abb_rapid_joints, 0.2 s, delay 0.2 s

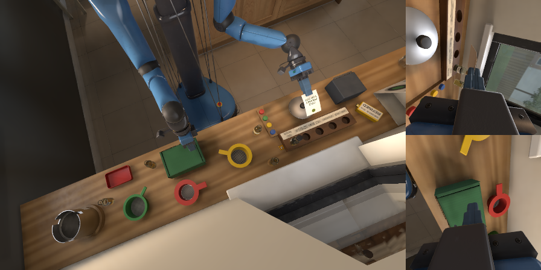R joints -8 6 111 -3 -95 -84, 533 -164 966, 37 1 -93, 93 1 37, 0. L joints 39 -11 107 53 -48 31, 507 395 969, 93 0 -38, 38 0 93, 0. Torso joints 758. Base. Camera 743 -112 1741, -30 2 -95, 37 92 -10
T_ROB_R: MoveAbsJ [-7.8,5.6,110.9,-2.6,-94.6,-83.6], vmax, fine, tool0;
T_ROB_R: g_MoveTo 0.0;
T_ROB_L: MoveAbsJ [39.2,-11.5,107.1,52.6,-47.5,31.0], vmax, fine, tool0;
T_ROB_L: g_MoveTo 0.3;
Set_torso [757.9];
Set_base [0.0,0.0,0.0];

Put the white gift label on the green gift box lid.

T_ROB_L: MoveAbsJ [18.4,-17.9,112.4,33.0,-31.9,54.3], vmax, fine, tool0;
T_ROB_L: g_MoveTo 0.0;
